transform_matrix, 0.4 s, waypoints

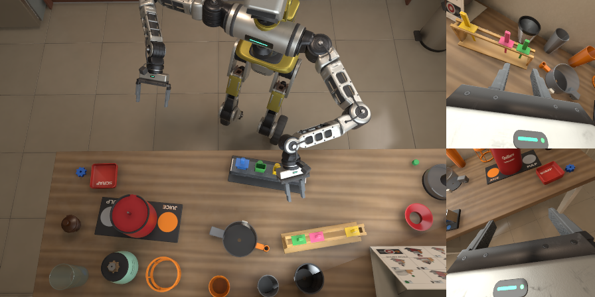R 453 -326 992, 77 16 -62, 21 -98 0, 110. L 592 352 995, 65 47 -60, 63 -77 8, 44. Base. Camera 941 228 2288, -30 -15 -94, -40 92 -1
right matrix: 0.602 0.208 0.771 0.453 0.129 -0.978 0.163 -0.326 0.788 0.001 -0.616 0.992; gripper: 0.110
left matrix: 0.427 0.634 0.645 0.592 0.430 -0.770 0.471 0.352 0.795 0.076 -0.601 0.995; gripper: 0.044
base: 0.000 0.000 0.000

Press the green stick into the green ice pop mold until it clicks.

right matrix: 0.602 0.209 0.771 0.453 0.130 -0.978 0.164 -0.326 0.788 0.001 -0.616 0.991
left matrix: 0.500 0.534 0.682 0.676 0.316 -0.845 0.430 0.404 0.806 0.001 -0.591 0.951
